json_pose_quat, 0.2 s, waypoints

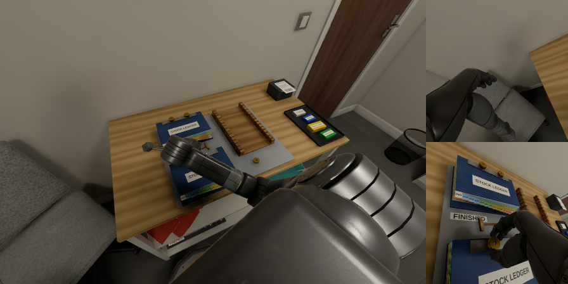R 427 -211 84, 0 0 -100, 69 -72 0, 21, tips 11 30 124, 26 65 125, 6 67 125, -10 41 58, -22 41 52. L 525 175 441, 0 0 -100, -100 0 0, 96, tips 15 12 123, 21 -106 124, 4 -106 125, -13 -107 122, -28 -104 102. Base. Head -38 50. Camera 54 -46 662, 50 -40 -77, -62 -79 0
{"right": {"position": [0.427, -0.211, 0.084], "rotation": [0.002, 0.928, 0.373, 0.000], "gripper": 0.021, "thumb": [0.011, 0.030, 0.124], "index": [0.026, 0.065, 0.125], "middle": [0.006, 0.067, 0.125], "ring": [-0.010, 0.041, 0.058], "little": [-0.022, 0.041, 0.052]}, "left": {"position": [0.525, 0.175, 0.441], "rotation": [0.001, 0.707, -0.707, 0.000], "gripper": 0.096, "thumb": [0.015, 0.012, 0.123], "index": [0.021, -0.106, 0.124], "middle": [0.004, -0.106, 0.125], "ring": [-0.013, -0.107, 0.122], "little": [-0.028, -0.104, 0.102]}, "base": [0.000, 0.000, 0.000], "head": [-0.664, 0.873]}

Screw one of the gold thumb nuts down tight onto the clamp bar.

{"right": {"position": [0.427, -0.213, 0.084], "rotation": [0.002, 0.890, 0.455, 0.000], "gripper": 0.024, "thumb": [0.011, 0.028, 0.124], "index": [0.026, 0.066, 0.125], "middle": [0.006, 0.069, 0.125], "ring": [-0.010, 0.042, 0.057], "little": [-0.021, 0.041, 0.052]}, "left": {"position": [0.525, 0.174, 0.441], "rotation": [0.000, 0.707, -0.707, 0.000]}}
